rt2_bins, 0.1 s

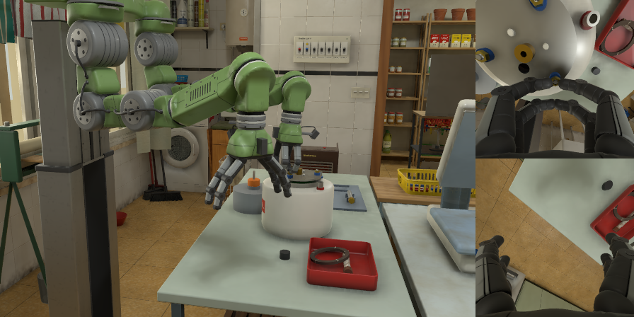R 506 -376 228, 0 1 -100, 75 66 0, 126, tips 19 -85 140, 18 85 140, -18 85 140, -18 -85 140. L 547 7 190, -8 -6 -99, 37 -93 2, 7, tips 18 12 131, 18 -11 131, -18 -6 130, -18 6 130. Base. Camera 646 -1236 503, -19 96 -21, 98 19 1

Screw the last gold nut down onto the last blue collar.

0 128 128 128 128 128 128 0 128 128 128 128 128 128 128 128 128 128 128 128 129 131 128 128 128 85 255 128 128 128 128 128 128 128 128 128 128 128 128 128 128 128
